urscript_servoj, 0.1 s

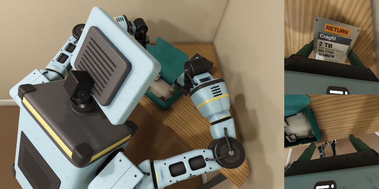R joints 131 38 -77 99 -80 106 -116, 514 -184 175, -1 1 -100, -1 -100 -1, 110. L joints 132 26 -110 57 -75 82 -59, 671 255 38, 0 0 -100, 100 5 0, 101. Torso joints 313. Base. Camera 26 -382 945, 40 39 -83, 69 -73 -1
servoj([2.2930, 0.6652, -1.3522, 1.7281, -1.3910, 1.8475, -2.0276]) # right
rq_move(0) # right
servoj([2.3044, 0.4539, -1.9160, 0.9877, -1.3005, 1.4251, -1.0336]) # left
rq_move(20) # left
set_torso([0.313])
set_base([0.000, 0.000, 0.0000])

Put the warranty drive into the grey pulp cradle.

servoj([2.2937, 0.6671, -1.3514, 1.7326, -1.3899, 1.8477, -2.0248]) # right
servoj([2.3668, 0.5179, -1.9036, 1.0830, -1.2985, 1.4662, -1.0271]) # left
rq_move(70) # left
set_base([0.000, 0.000, 0.0004])
